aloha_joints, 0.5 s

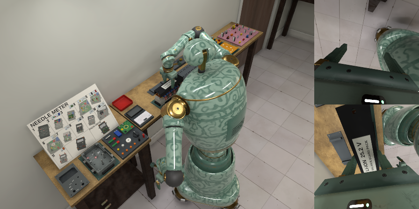R joints 118 20 -96 118 -111 100 -24, 405 -37 906, 0 -1 -100, -100 1 0, 58. L joints -39 41 -13 112 30 -58 48, 109 341 497, 0 0 -100, 1 -100 0, 110. Torso joints 201. Base. Camera -459 844 1983, 53 -46 -71, -71 -70 -7
[-0.682, 0.711, -0.229, 1.951, 0.527, -1.020, 0.834, 1.00, 2.064, 0.355, -1.681, 2.060, -1.932, 1.748, -0.420, 0.52, 0.201, 0.000, 0.000, 0.000]

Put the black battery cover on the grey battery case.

[-0.681, 0.711, -0.229, 1.951, 0.527, -1.020, 0.834, 1.00, 2.021, 0.351, -1.713, 2.058, -1.965, 1.715, -0.401, 0.49, 0.201, 0.000, 0.000, 0.000]
